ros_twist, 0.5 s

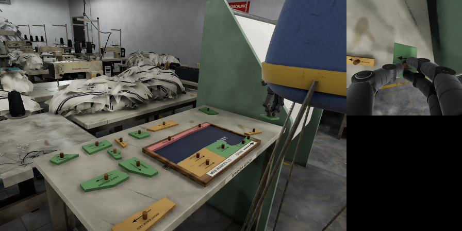R 331 -669 92, 1 0 -100, -33 -94 0, 1, tips 0 -13 176, 15 13 178, -15 8 177. Base. Camera 47 505 427, 59 -73 -33, -76 -64 5

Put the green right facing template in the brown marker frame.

twist: {linear: {x: 0.050, y: 0.065, z: 0.001}, angular: {x: 0.00, y: 0.00, z: -0.72}}
gripper: {position: 0.000}
thumb: {thumb_x: 0.000, thumb_y: 0.000, thumb_z: 0.000}
index: {index_x: 0.000, index_y: 0.000, index_z: 0.000}
middle: {middle_x: 0.000, middle_y: 0.000, middle_z: 0.000}
cmd_vel: {linear: {x: 0.000, y: 0.000}, angular: {z: 0.000}}
